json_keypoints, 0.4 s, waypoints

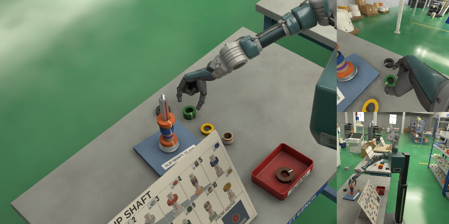R 568 -129 62, 5 49 -87, 99 -10 0, 37, tips 15 11 124, 15 82 126, 6 44 74, -10 40 66, -21 39 60. Base. Camera -86 976 1396, 38 -57 -73, -87 -48 -8
{"arm": {"points": [562.2, -188.0, 166.2, 539.4, -125.7, 62.1, 596.4, -131.5, 61.9], "thumb": [15.0, 10.8, 124.3], "index": [15.0, 82.5, 125.6], "middle": [6.3, 43.7, 74.4], "ring": [-10.0, 40.0, 66.2], "little": [-21.3, 39.1, 60.1]}, "base": [0.0, 0.0, 0.000]}

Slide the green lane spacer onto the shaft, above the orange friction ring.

{"arm": {"points": [561.9, -187.1, 128.1, 544.2, -125.1, 24.2, 590.7, -129.9, 23.9], "thumb": [15.0, 19.8, 124.3], "index": [15.0, 74.5, 125.6], "middle": [5.6, 43.7, 74.0], "ring": [-10.0, 40.1, 65.8], "little": [-21.3, 38.6, 59.6]}, "base": [0.0, 0.0, 0.001]}
